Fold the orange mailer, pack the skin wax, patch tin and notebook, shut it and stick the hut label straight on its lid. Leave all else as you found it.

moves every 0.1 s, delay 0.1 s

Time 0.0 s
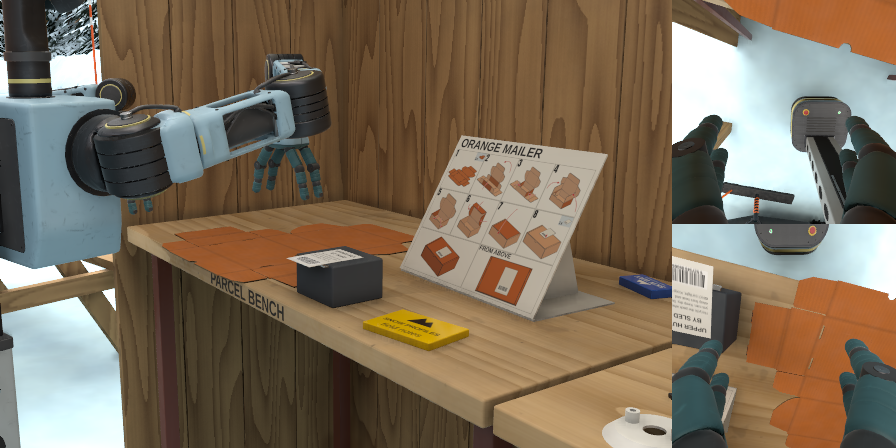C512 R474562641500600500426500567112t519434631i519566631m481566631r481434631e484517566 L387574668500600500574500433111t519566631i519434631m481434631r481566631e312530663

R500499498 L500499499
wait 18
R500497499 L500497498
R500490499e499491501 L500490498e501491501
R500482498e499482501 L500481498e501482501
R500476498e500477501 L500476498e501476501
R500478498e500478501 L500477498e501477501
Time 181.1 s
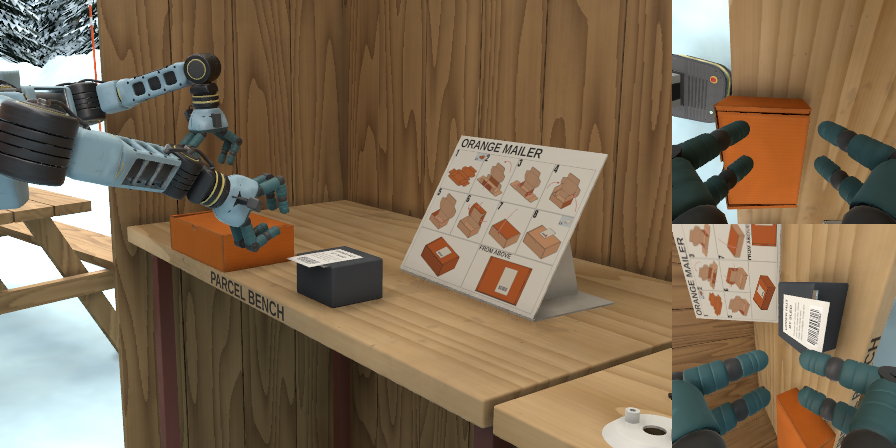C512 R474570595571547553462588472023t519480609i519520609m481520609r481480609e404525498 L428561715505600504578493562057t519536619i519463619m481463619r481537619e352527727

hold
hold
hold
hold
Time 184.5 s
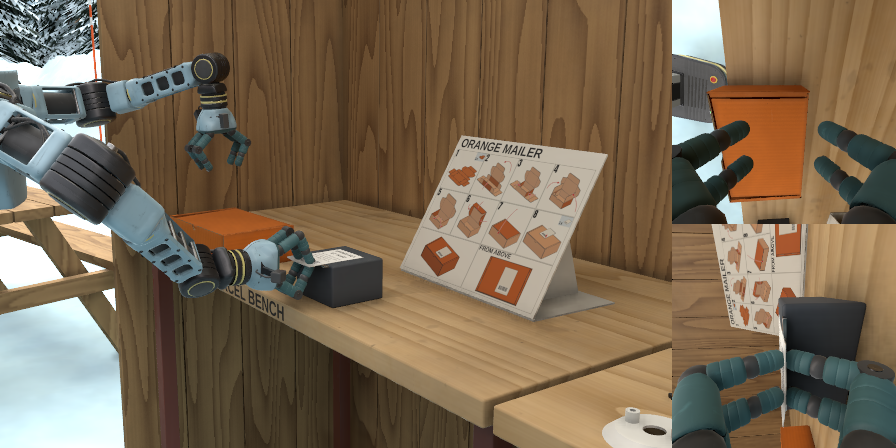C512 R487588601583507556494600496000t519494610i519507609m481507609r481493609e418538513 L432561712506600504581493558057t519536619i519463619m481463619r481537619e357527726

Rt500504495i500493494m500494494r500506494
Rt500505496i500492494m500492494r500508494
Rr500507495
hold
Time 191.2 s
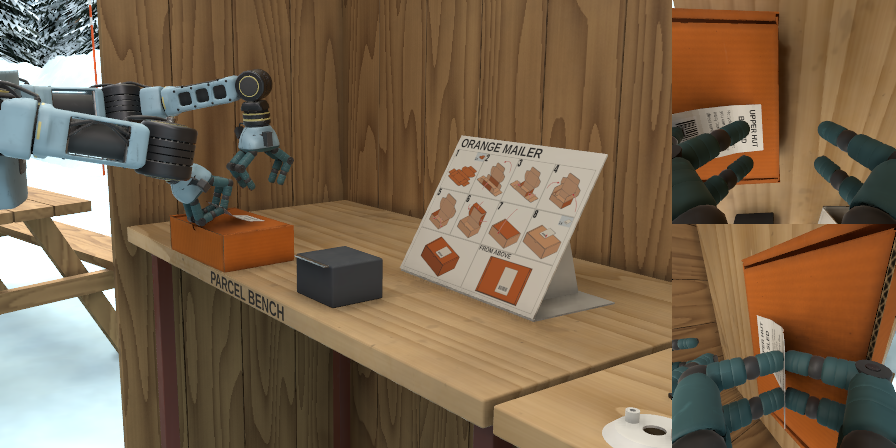C512 R437581680559568543444573461000t519494608i519506608m481506608r481494607e428537584 L456570700506600504581493558057t519536619i519463619m481463619r481537619e378527708

hold
hold
L499499498
L500499497
hold
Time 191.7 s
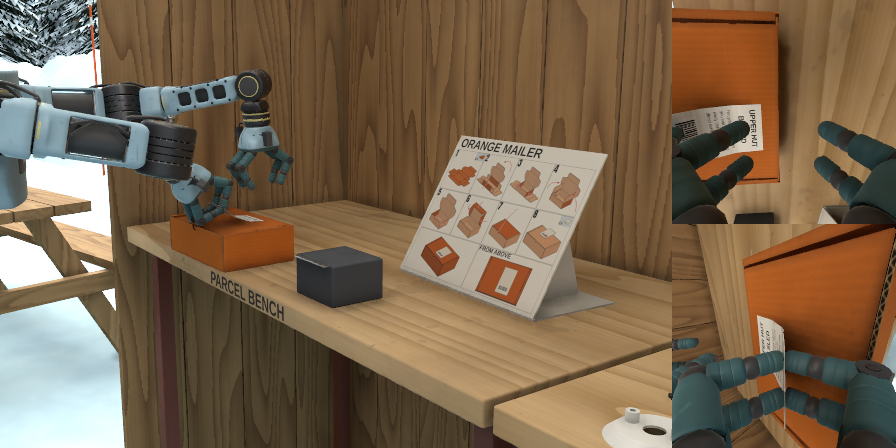C512 R437581680559568543444573461000t519494608i519506608m481506608r481494607e428537584 L456570700506600504581493558057t519536619i519463619m481463619r481537619e378527708

hold
hold
hold
L500512492
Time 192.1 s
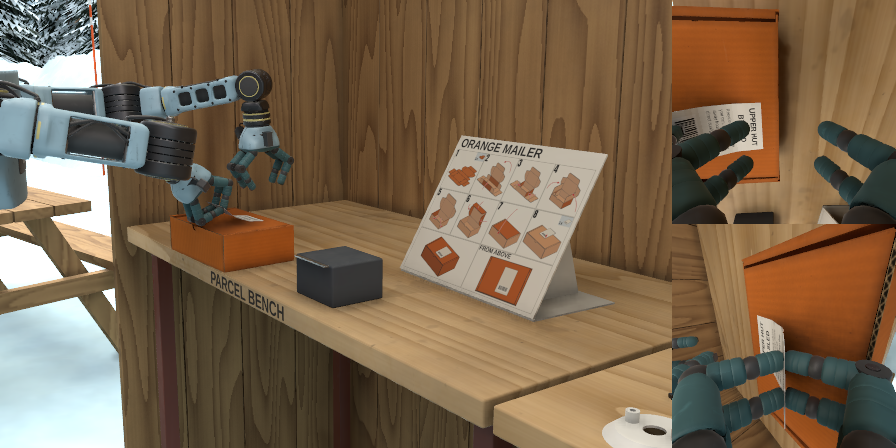C512 R437581680559568543444573461000t519494608i519506608m481506608r481494607e428537584 L457570700506600504581493558057t519536619i519463619m481463619r481537619e378527708

L501525486
L502536483
L501539485
L500536489
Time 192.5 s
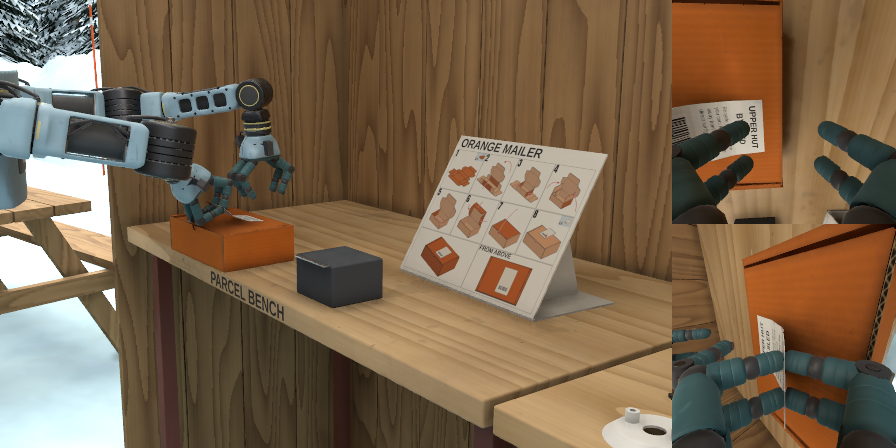C512 R437581680559568543444573461000t519494608i519506608m481506608r481494607e428537584 L457576697506600504581493558057t519536619i519463619m481463619r481537619e379530706

L498530493
L498519496
hold
L499507499i500499501
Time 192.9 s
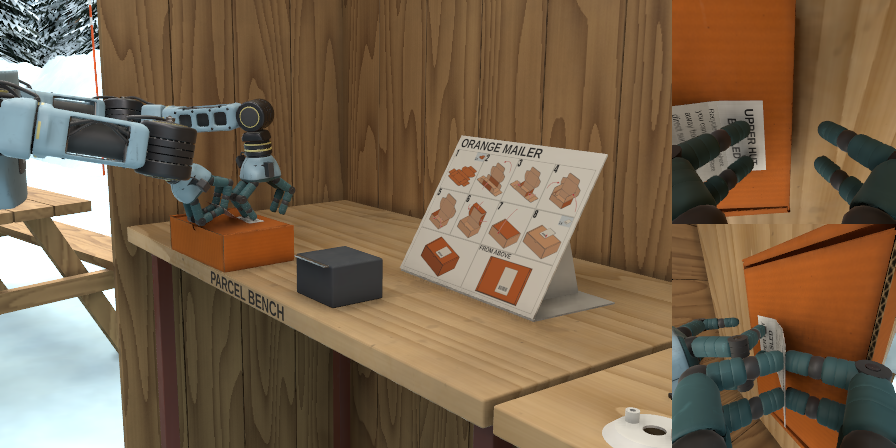C512 R438581680559568543444573461000t519494608i519506608m481506608r481494608e428537584 L457586694506600504581493558056t519536619i519464618m481465618r481537619e379535705

Ri500493493
Li500497502m500497502
hold
Li500496503m500496503
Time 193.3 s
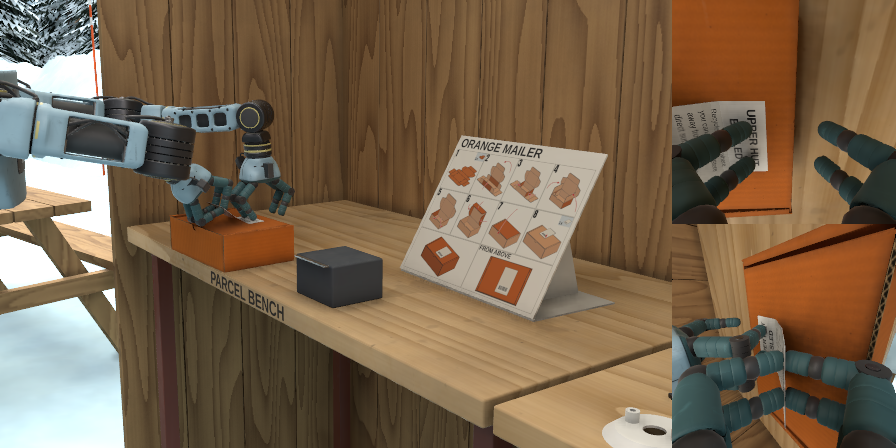C512 R438581680559568543444573461000t519494608i519506607m481506608r481494608e428537584 L457586694505600503581494558055t519536619i519465617m481466617r481537619e379535705

hold
Rt500502499i500497497m500497497r500503497 Li500496503m500495503
Rt500500501i500500501m500500501r500500501 Li500496503
R500498500t500498500i500502500m500502500r500498500
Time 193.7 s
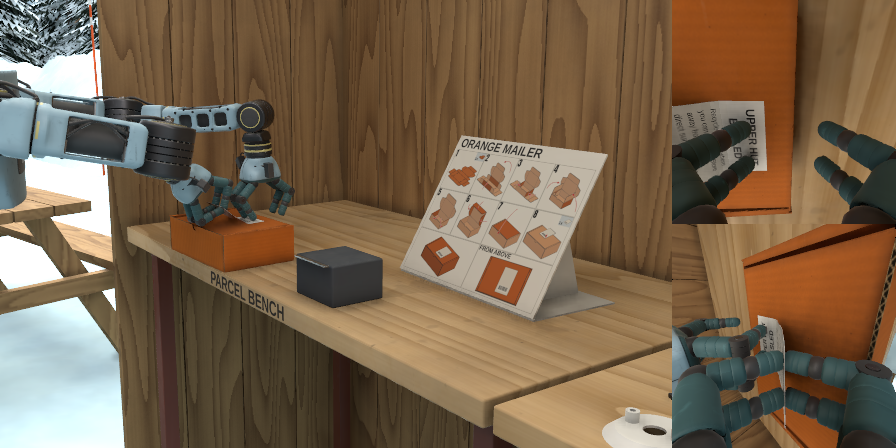C512 R438581680559568543444573461000t519494608i519506607m481506608r481494608e428537584 L457586694505600503581494558055t519536619i519465618m481465618r481537619e379535705

Rt500496500i500504500m500504500r500496500 Lm500495503
R501498500t500489499i500510499m500511499r500489499 Li500495503
R501499500t500489500i500511500m500513500r500489500 Lm500494503
R501499500i500508501m500512500r500492501 Lm500494502
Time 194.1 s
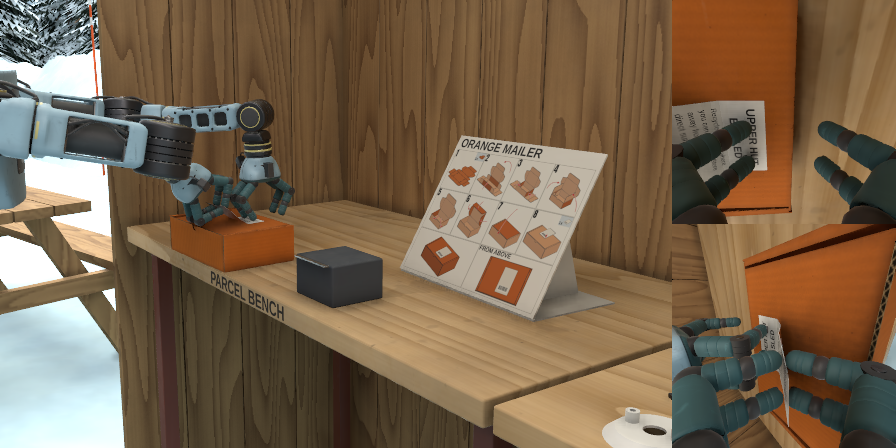C512 R438581680559568543444573461005t519489608i519511608m481511609r481490608e428537584 L457586694505600503581494558055t519536619i519465619m481465619r481537619e379535705

R501498500t500497501m500508500
R500498499 Li500494503m500493502
R498498499
R497499497
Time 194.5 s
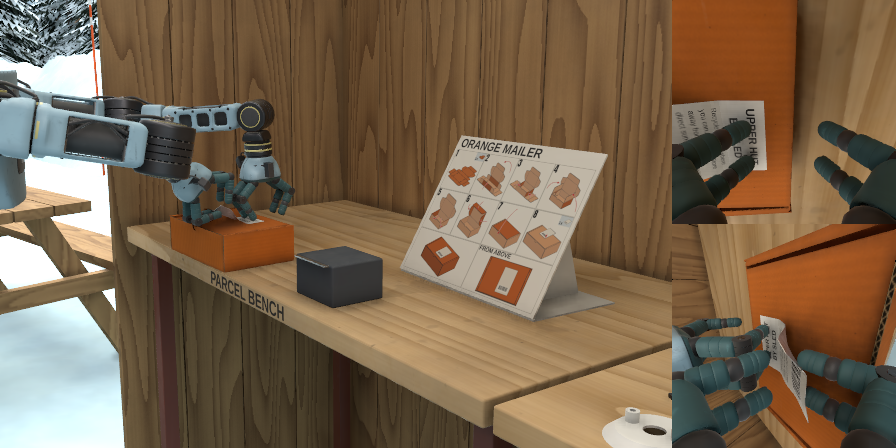C512 R438580680559568543444573461021t519481609i519518609m481523609r481482609e428537584 L457586694505600503581495558056t519536619i519464619m481465619r481537619e379535705

R495499496m500499499 Lm500493502
R494499495m500498499 Li500494502
R492499495m500496498
R491498495m500496498 Lm500493501
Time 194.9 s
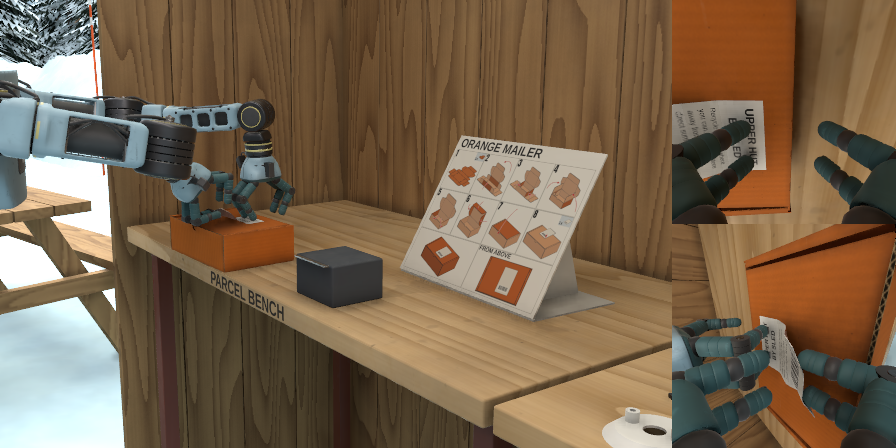C512 R437580680559568543444573461021t519481609i519519609m481523610r481482609e428537583 L457586694504600503581495558056t519536619i519464619m481464619r481537619e379535705

R491497494m500496498
R491497494m500496497
R490496493 Li500497502m500496501
R487493491m500496496
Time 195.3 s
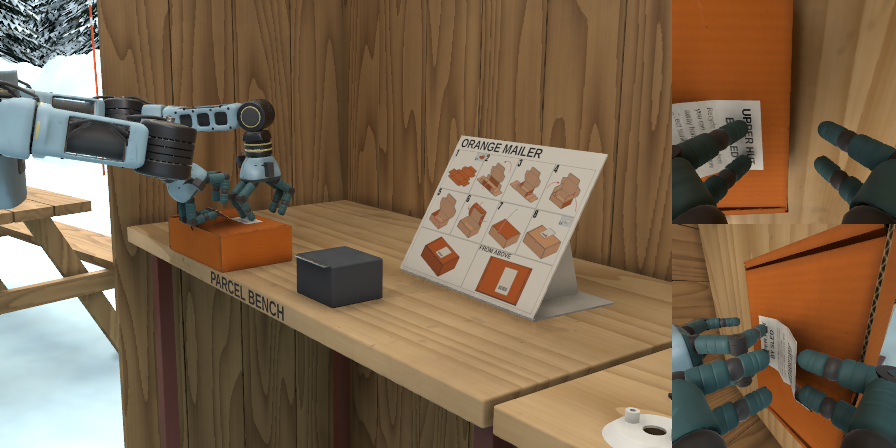C512 R436580678560568543444574461021t519481609i519519609m481520611r481482609e428537583 L457586694504600503581495558058t519536619i519462620m481461620r481537619e379535705

R485490486m500497495 Li500498501m500497500
R489486479 Li500500501m500498500
R500483470m500497494 Li500501500m500500499
R510482464 Li500502499
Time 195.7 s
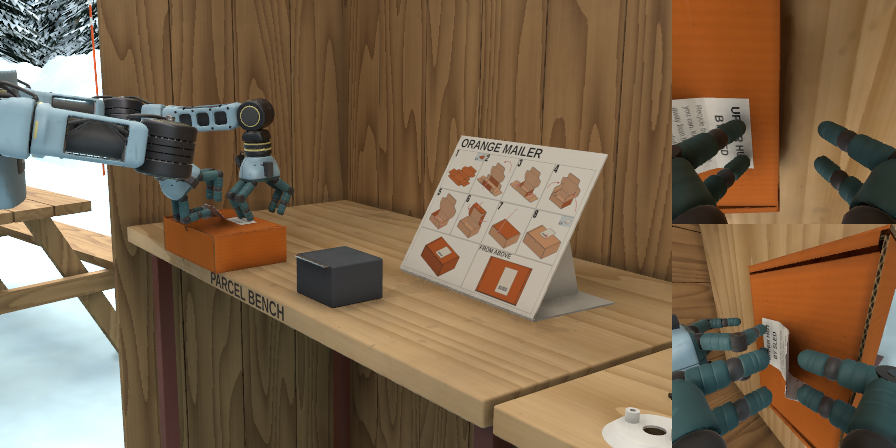C512 R433578675560567543445574462021t519481609i519519609m481519611r481482609e429536581 L457586693503600503581496558061t519536619i519459621m481460620r481537619e379534705

R516483463 Li500502500m500499500
R516487470m500501501 Lm500499500
Rm500502503
Li500501500
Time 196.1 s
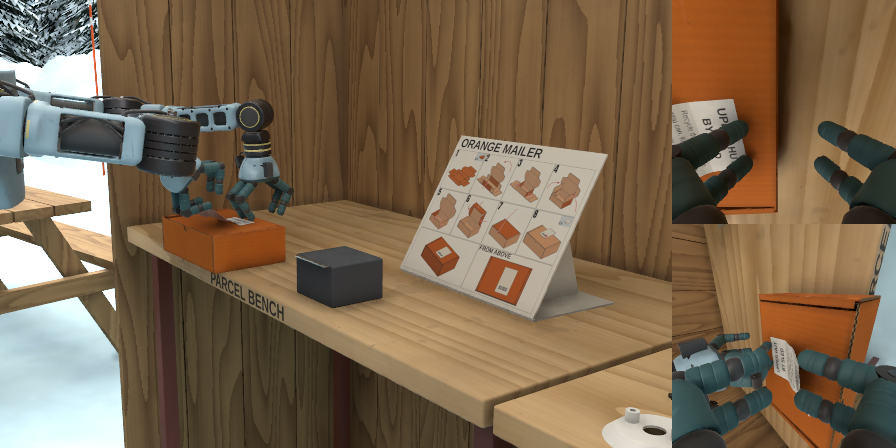C512 R436572663559568544444574461021t519481609i519519609m481516606r481482609e433533569 L457586693504600503581495558058t519536619i519462619m481463619r481537619e379535705

R502500499 Li500502500
hold
hold
Lm500498501
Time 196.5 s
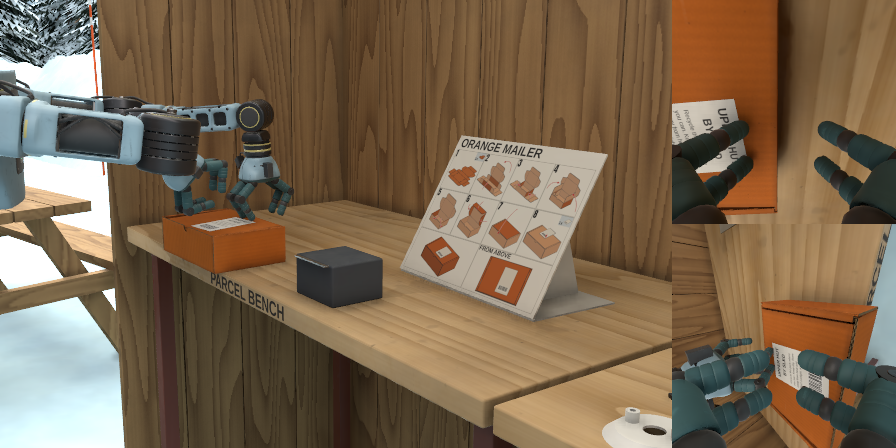C512 R437571661559568543444573461021t519481609i519519609m481518609r481482609e434533567 L457586693504600503581495558057t519536619i519463619m481464618r481537619e379535705

hold
R501501501
R501501502 Li500502500
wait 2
Lm500498502
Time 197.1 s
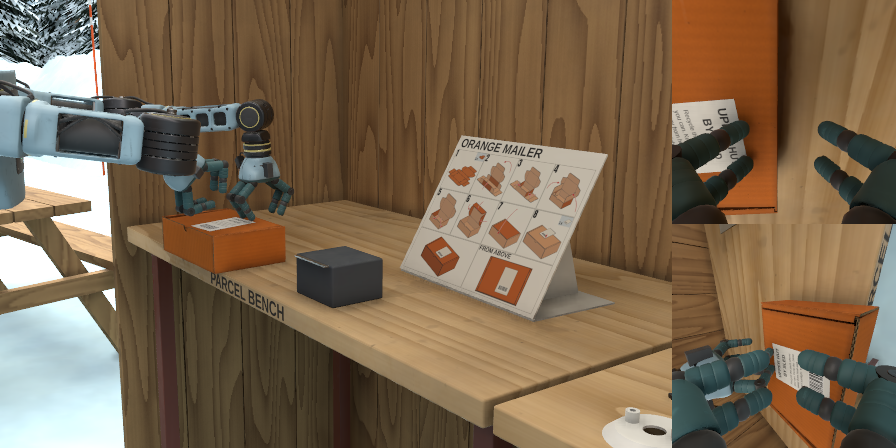C512 R438572662559568543444573461021t519481609i519519609m481518609r481482609e434533567 L457586693504600503581495558057t519536619i519463619m481464618r481537619e379535705

hold
Li500502501
R500501500499500501500t500495500i500505500m500505500r500495500 Lm500498502
R499505497494500506500t500490504i500510504m500510504r500490504 Li500503501
R498510494488501512500t500491503
R498515491483502518500i500506503m500506503
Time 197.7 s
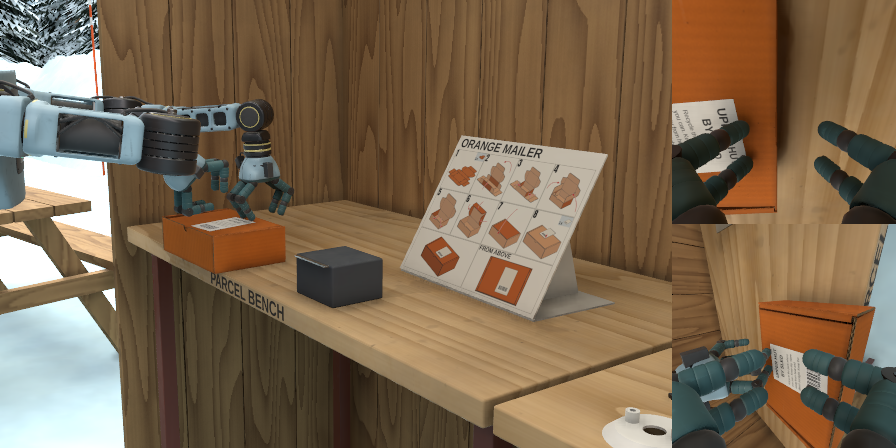C512 R437572661557571541442570459033t519475611i519524611m481524611r481476611e434533568 L457586693505600503581495558057t519536619i519463619m481463619r481537619e379535705

R497518489479503522500r500497501
R496519489477503524500i500501500
R495520489477503525500
R495521490479503523500
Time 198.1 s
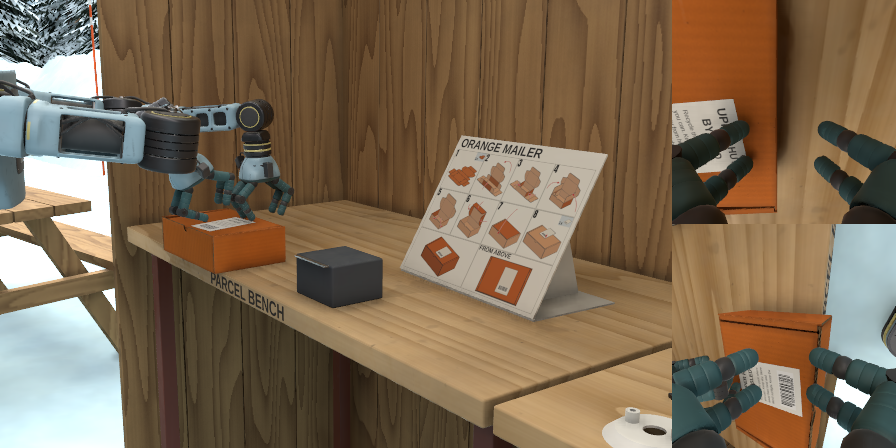C512 R436579657539590520427543447040t519472612i519528613m481528612r481472612e433532571 L457586693505600503581495558057t519536619i519463619m481463619r481537619e379535705

R496524491481503521500
R497525494487502514500
R498525497 Li500504500
R497519501
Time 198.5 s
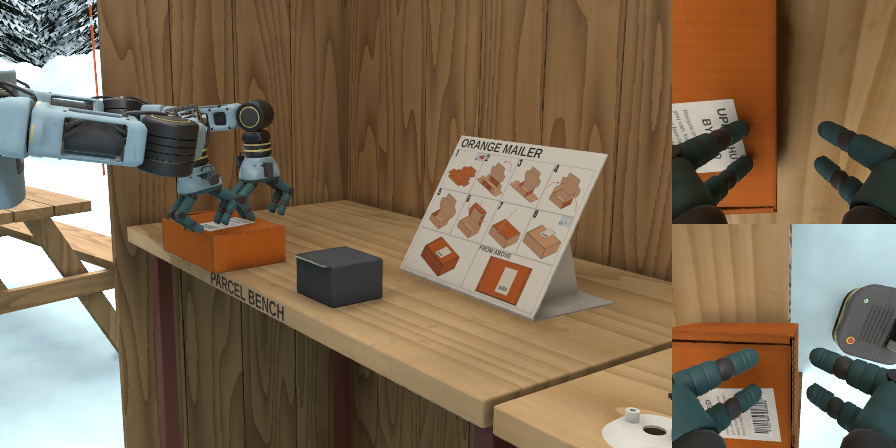C512 R434587654518598500419515444040t519472612i519528613m481528613r481472612e431534578 L457586693505600503581495558057t519536619i519463619m481463619r481537619e379535705

R496511505 Lm500499502
R496504507
R495504507
R496503507
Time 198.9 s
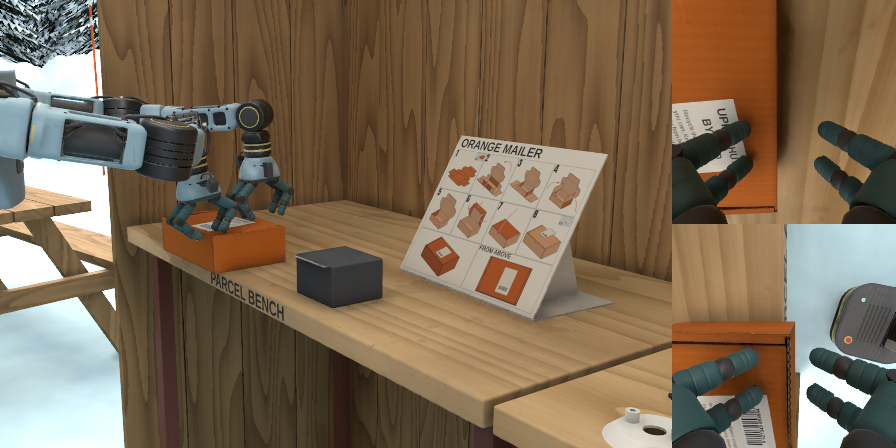C512 R433590655518598500418515444040t519472612i519528613m481528613r481473611e430536579 L457586693505600503581495558056t519536619i519464619m481463619r481537619e379535705

R496503507r500498502 Li500502501
R496503507499499501500r500497503
hold
Rr500496504 Li500500501
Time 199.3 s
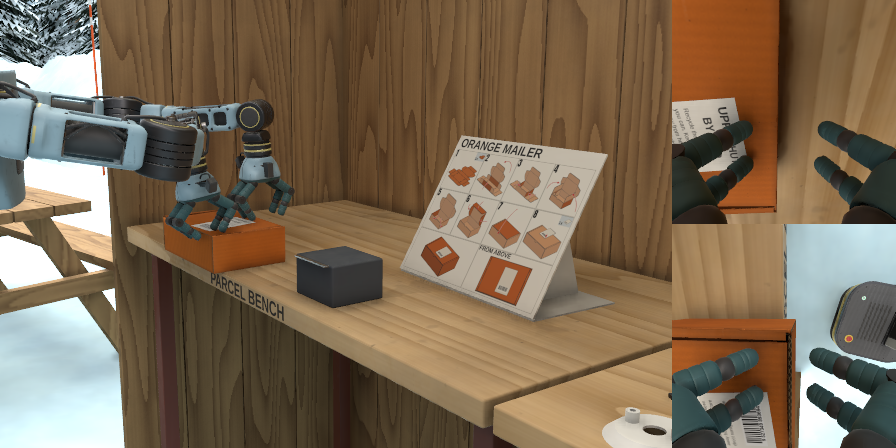C512 R432590656517598500418515444040t519472612i519528613m481528613r481474611e429536581 L457586693505600503581495558054t519536619i519466619m481464619r481537619e379535705

Lm500498503
Rr500496504 Li500498501
Rr500495504 Li500497501
L499501503m500497503
Rr500495504 L497489504i500496501
L488481512i500496501
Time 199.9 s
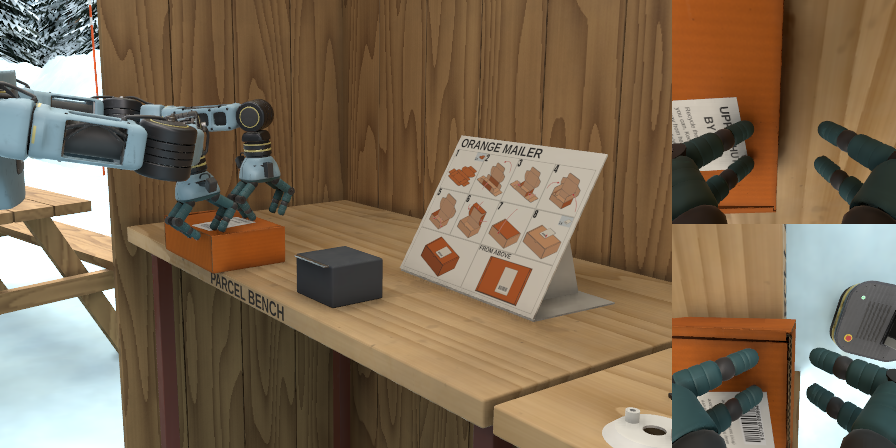C512 R432590657517599500418514444040t519472612i519528613m481528613r481473611e429536581 L457586693505600503581494558054t519536619i519466619m481464619r481537619e379535705

R498503502r500494505 L472480524501500499500i500498500m500498501e476493532
L454486535i500500499m500501498
L442493542499501500500
Rr500494505 L434498542496501500500
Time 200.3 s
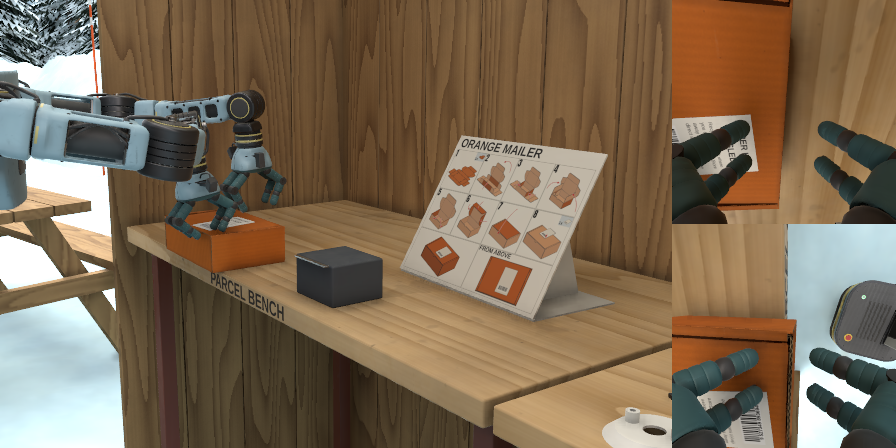C512 R432589657517599501418514444040t519472612i519528613m481528613r481473612e429536581 L450581699506600504581493558057t519536619i519463620m481462621r481537619e372533714

Rr500494505 L429502536493502499500m500501499
L425504530490503499500
L423506525488504499500
L429511521488503499500
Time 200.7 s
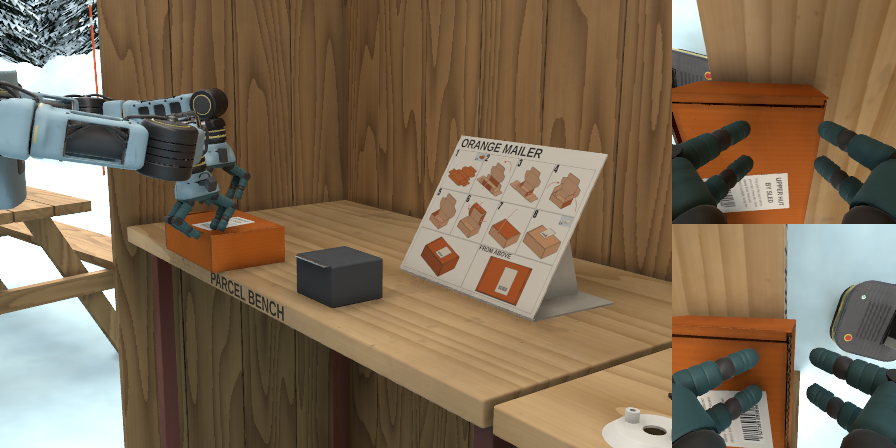C512 R432589657517599500418514444040t519472612i519528613m481528613r481472612e429536581 L428581711508600498582494557056t519536619i519464619m481463619r481537619e350535729

Rr500493504 L444521515490503499500
L464530508
Rr500494504 L484535500
R500505501 L498530493498500501500
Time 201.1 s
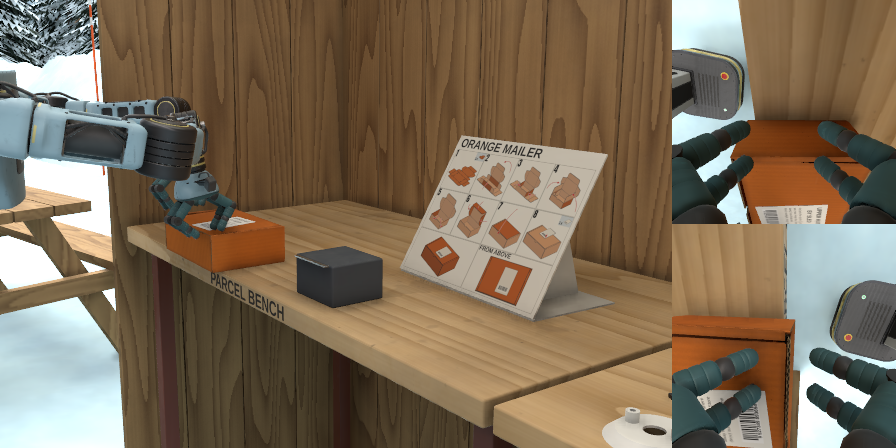C512 R432589657517598500419515444040t519472612i519528613m481528613r481471613e429536581 L409586716510599487584498554056t519536619i519464619m481464619r481537619e327534734

R499505503499501500500 L506519488
R497505505499502500500 L507508487
R496506506498503500500r500494504 L505502491
R495506507
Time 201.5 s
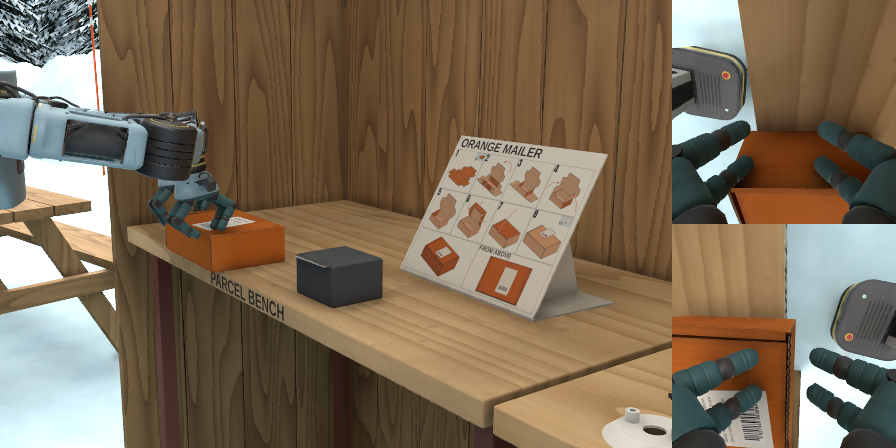C512 R432589658518598501418515445040t519472612i519528613m481528613r481472612e429536582 L408594714509599486584500554056t519536619i519464619m481464619r481536619e328536734

hold
Lm500499501
Rr500492505
hold
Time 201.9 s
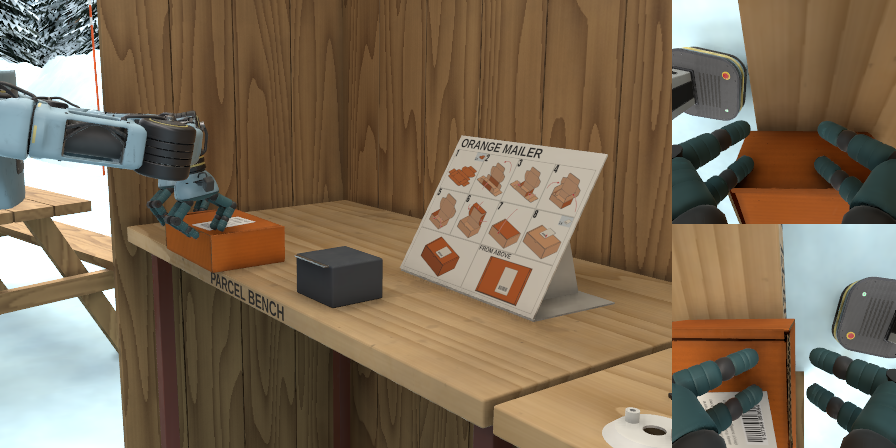C512 R432589658518598499416515448040t519472612i519528613m481528613r481473612e429536582 L408594714509599486584500554056t519536619i519464619m481464618r481537619e328536734

hold
R497504505r500491505 L504501495
R500503504 L505501497
R504503506 L509501500m500499501r500500501
R509503509r500490505 L513501502r500500501e512499499
R513504512r500491505 L517501505m500499501e515500498
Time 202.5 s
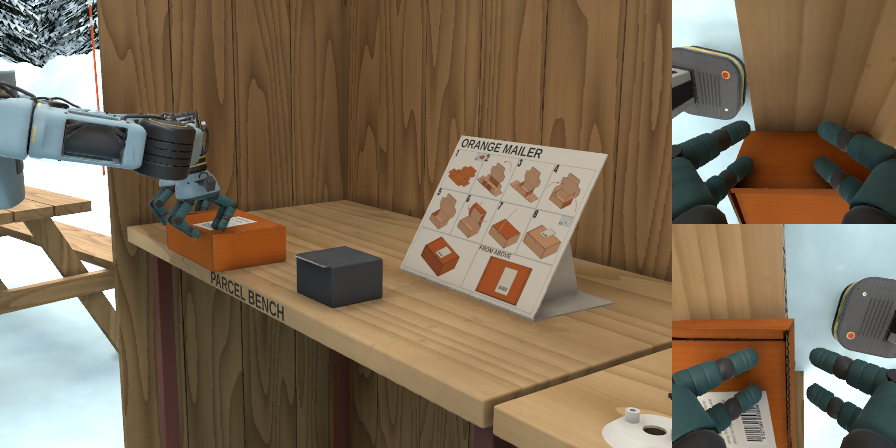C512 R432589659518598499416515448040t519472612i519528613m481528613r481472612e429536582 L409594715509598485584500554056t519536619i519464619m481463619r481536619e329537734

R514502512 L517499506
R511495508 L511493508r500501501
R507486501r500490505 L504484509
R503477489 L501468504
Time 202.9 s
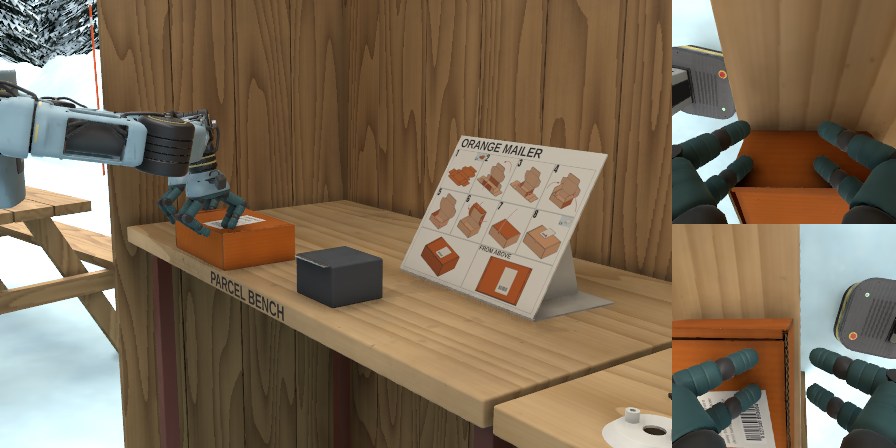C512 R437589662517599499416514447040t519472612i519528613m481528613r481470614e428535585 L414593718509598485584501555056t519536619i519464619m481463619r481537619e332536733

R502470475r500496501 L503456495502500499500
R502469461r500504497 L515461475505500500500m500501500
R504471452r500506496 L530476458507500500500r500500499
R505474447r500505496 L541490446509500501500
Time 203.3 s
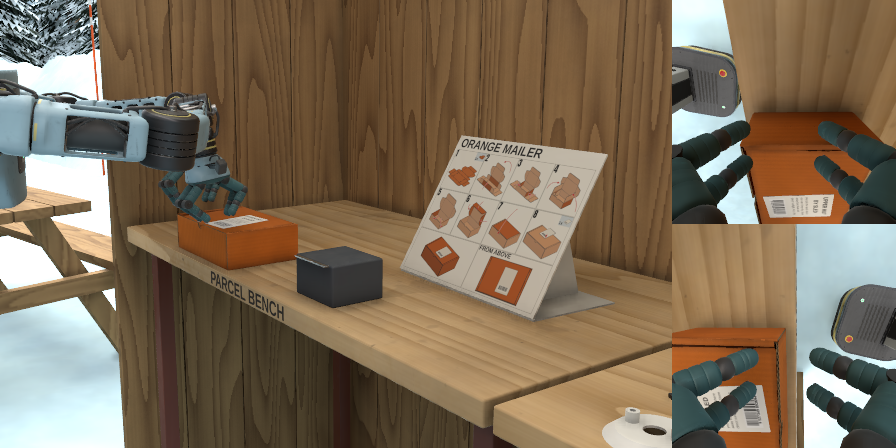C512 R438580654518598499417514446040t519472612i519528613m481528613r481468616e431532580 L416582715510599488584498555056t519536619i519464619m481463620r481537620e334534733

R506475445 L546497441510500500500m500500499
R504475444 L546498440510500500500e565502470
R503474445e505483449 L544498441509500500500e562500465
R502476450e502478453 L538497448508500499500e554497465
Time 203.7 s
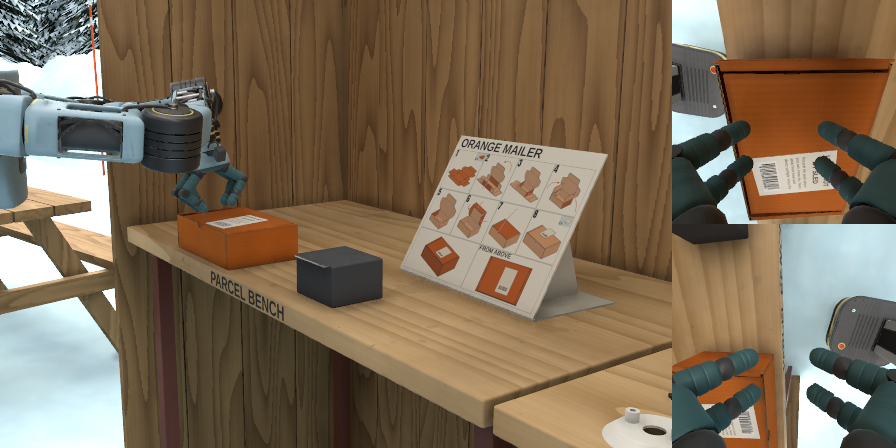C512 R440572637517598499417514446040t519472612i519528613m481528613r481471613e434530564 L432580697509600498584494554056t519536619i519464619m481463619r481537619e353536727

R502480458e500480460 L531498457507500499500e543496468
R501487472 L519499473e526497479
L509500486
hold
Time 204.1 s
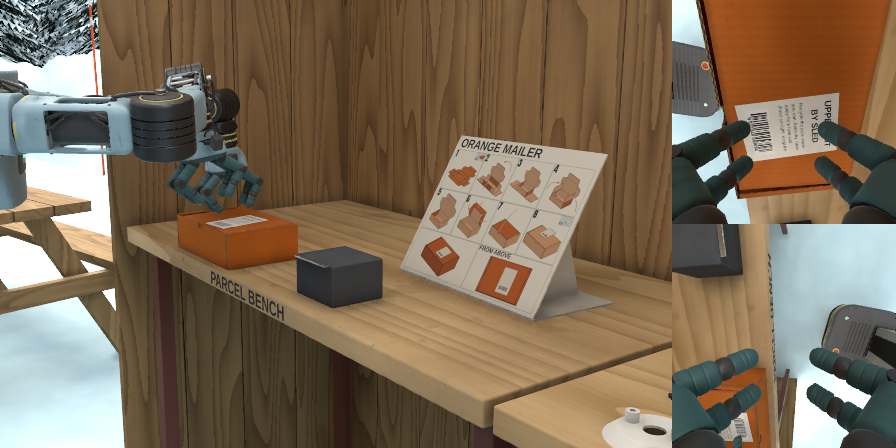C512 R441566624518598499417514446040t519472612i519528613m481528613r481472613e435524550 L442580684508599505584490554056t519536619i519464619m481463619r481537619e369535717

hold
hold
hold
hold
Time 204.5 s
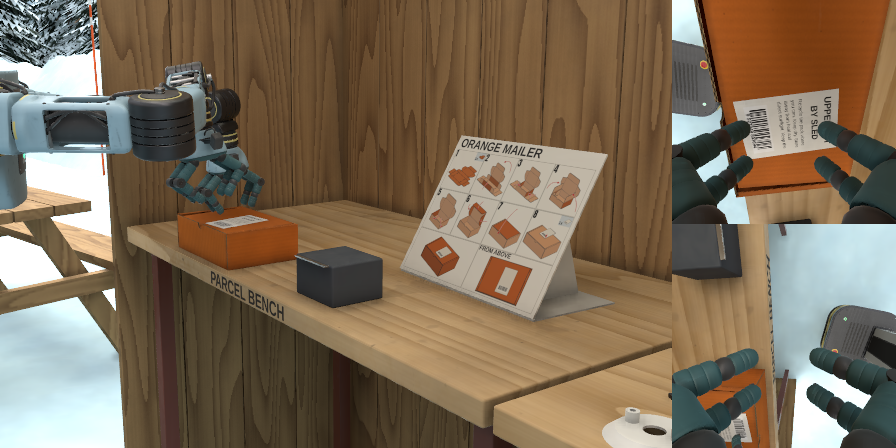C512 R441565624517598498417514446040t519472612i519528613m481528613r481472613e435524549 L442580684509599505584489554056t519536619i519464619m481463619r481537619e370535716

hold
R498499498
hold
hold
R499499499
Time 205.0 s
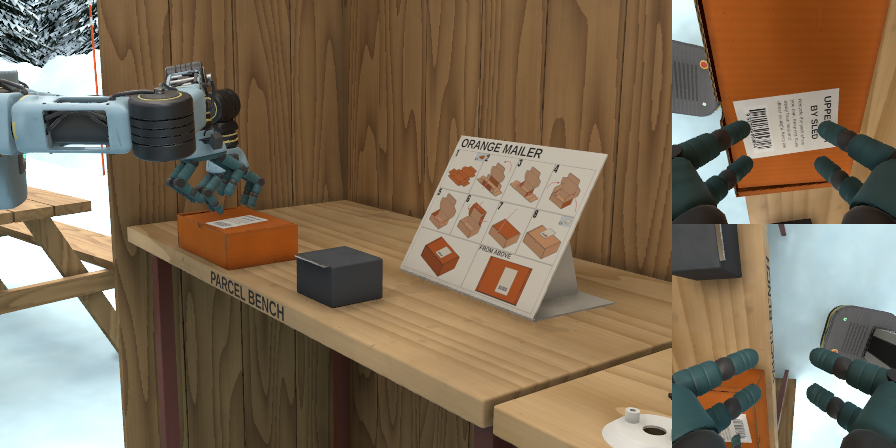C512 R441565623517598498417514446040t519472612i519528613m481528613r481472613e435524549 L442580684509599505584489553056t519536619i519464619m481463619r481537619e370535716

hold
hold
L501507502500499500500
L503514504500498500500
L503521504
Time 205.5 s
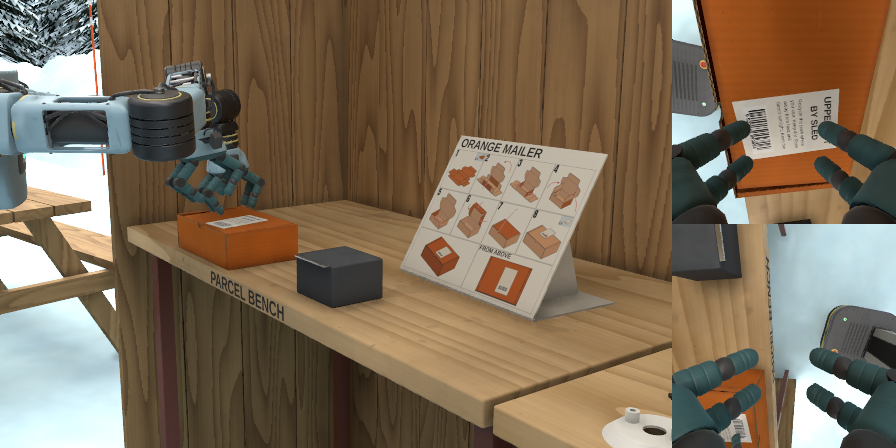C512 R441565623517598498417514446040t519472612i519528613m481528613r481472613e435524549 L442581684509599505584490554056t519536619i519464619m481463619r481537619e370535716

L502522502
L500517500
L500507500
L502493502
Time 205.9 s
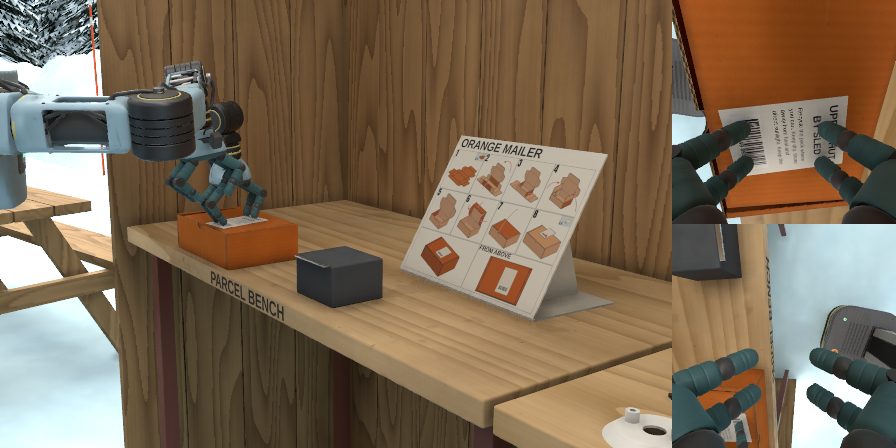C512 R440565623517598498417514446040t519472612i519528613m481528613r481472613e435524549 L443586685509599505583490555056t519536619i519464618m481464618r481537619e370537715

L507483505m500499501
L517482512i500499501
L524490516
L521507514
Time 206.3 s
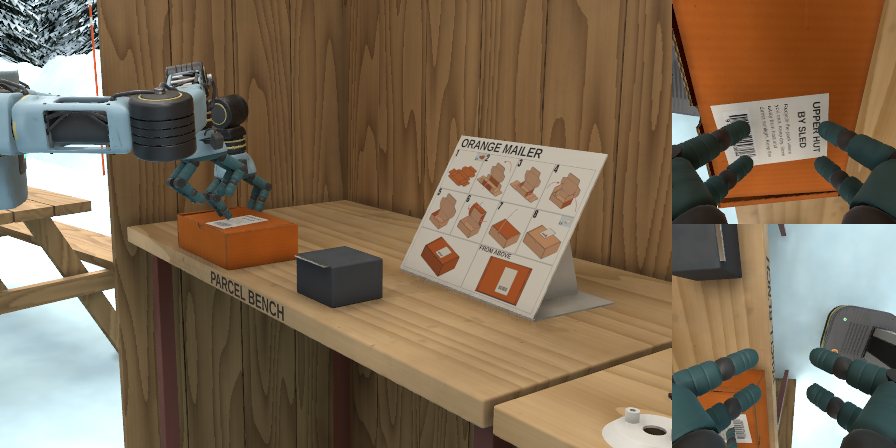C512 R441565623517599498417514446040t519472612i519528613m481528613r481472613e435524549 L447583687509600505583490555057t519536619i519463619m481463619r481537619e371536714

L513518508
L505518503
L501508501
L502494502
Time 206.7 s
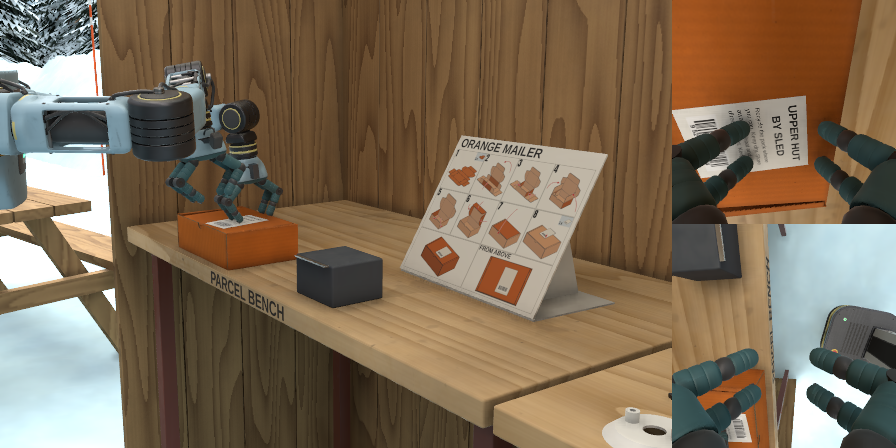C512 R441565623517598498417514446040t519472612i519528613m481528613r481472613e435524549 L451586690508600505583490555056t519536619i519464618m481464619r481537619e374536711

L506484505
L516483511
L523491515
L520506513
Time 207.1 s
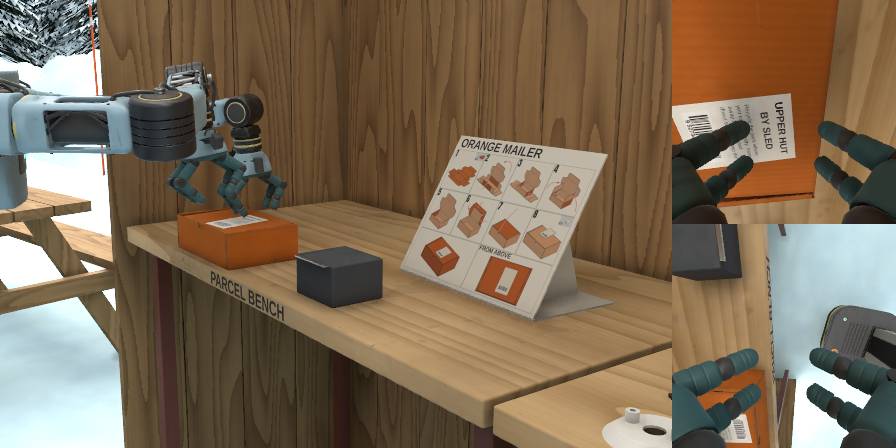C512 R441565623517599498417514446040t519472612i519528613m481528613r481472613e435524549 L454582692509600505583490555057t519536619i519463619m481463619r481537619e375534710

L512517508
L505517503
L500508501
L499492501
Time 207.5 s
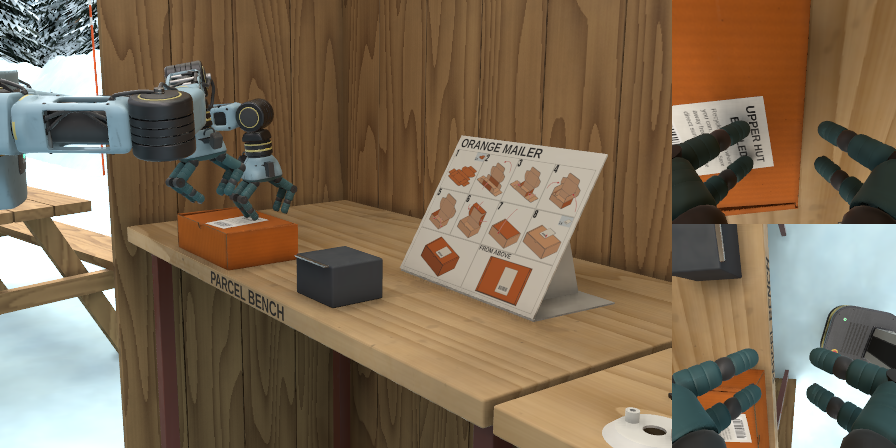C512 R441565623517598499417514446040t519472612i519528613m481528613r481472613e435524549 L459586695508600505583490555056t519536619i519464618m481464619r481537619e378534706

L497478501
L484464503
L468457504e478486529
L452456506
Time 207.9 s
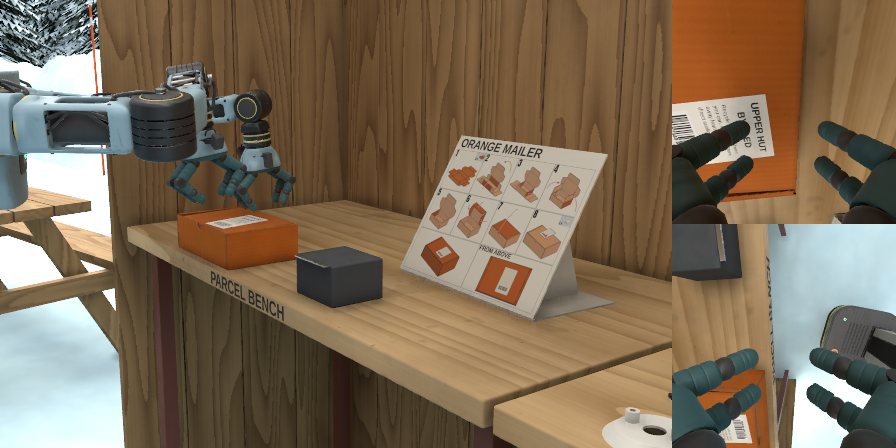C512 R441565623517599498417514446040t519472612i519528613m481528613r481472613e435524549 L457579696509599505583490555057t519536619i519463619m481463619r481537619e378533707

L443458507
L439459508
L440461508
L445465508e465488525
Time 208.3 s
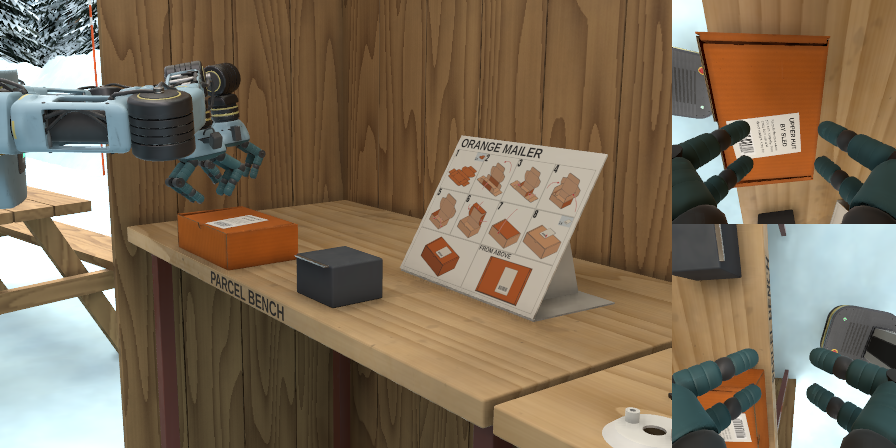C512 R441565623517598498417514446040t519472612i519528613m481528613r481472613e435523548 L439565698510599506583488555057t519536619i519463619m481463619r481537619e366529720

L454471506e470482520
L469481504
L484490501
hold
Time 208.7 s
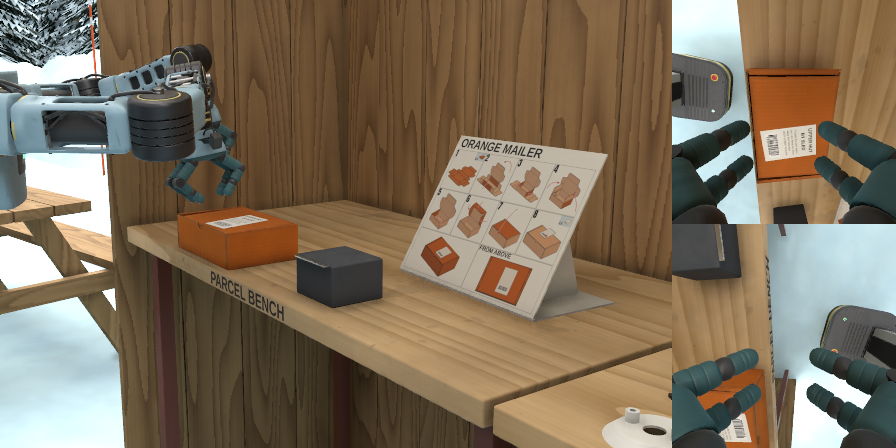C512 R440565623517598498417514446040t519472612i519528613m481528613r481472613e435524549 L425556700510599506583488555057t519536619i519463619m481463619r481537619e355525728

hold
hold
hold
hold
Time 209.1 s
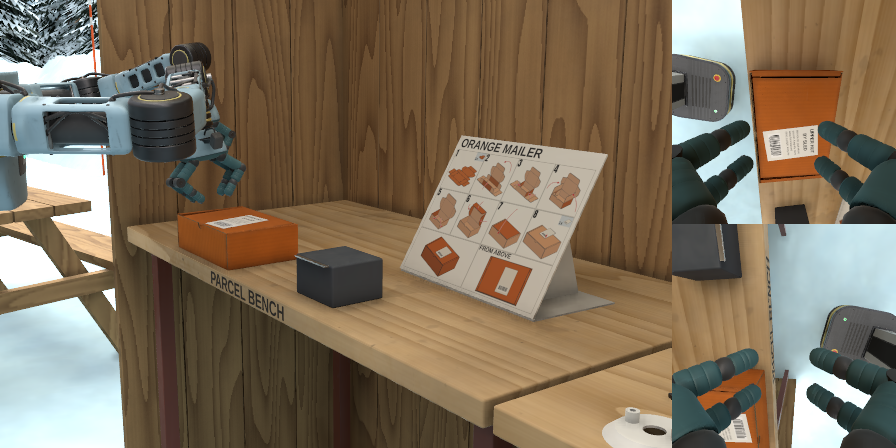C512 R441565623517598498417514446040t519472612i519528613m481528613r481472613e435524549 L425556700509599505583490555057t519536619i519463619m481463619r481537619e354524728

hold
hold
hold
hold
